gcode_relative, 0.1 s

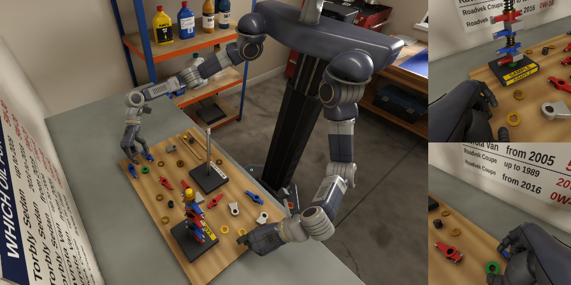R 648 -196 88, -15 45 -88, 95 31 -1, 24, tips 15 20 124, 15 73 126, 6 44 74, -10 40 66, -21 39 60. L 500 291 53, -8 -46 -88, -99 17 0, 22, tips 17 -21 106, 17 -73 107, 6 -43 74, -10 -40 67, -22 -39 60. Base. Camera 792 462 808, -43 -55 -72, -79 61 1

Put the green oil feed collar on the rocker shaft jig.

T1 G91 G1 X2.5 Y-5.1 Z-4.4 A0.1 B-0.2 C0.6 S23.7
T2 G91 G1 X0.0 Y0.0 Z0.0 A0.0 B0.0 C0.0 S22.6
